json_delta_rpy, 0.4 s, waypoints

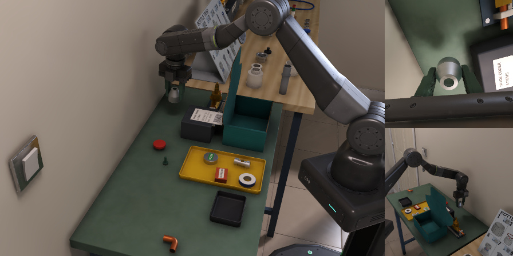R 449 -553 109, 0 0 -100, -66 75 0, 44. Base. Camera 902 676 887, -32 -75 -58, -93 37 4

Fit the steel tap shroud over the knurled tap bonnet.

{"arm": {"position": {"x": -151.1, "y": -13.2, "z": 57.4}, "rotation": {"roll": 0.3, "pitch": 0.0, "yaw": 7.6}, "grip": 0.31}, "base": {"forward": 0.1, "left": 0.1, "turn_left": 0.0}}
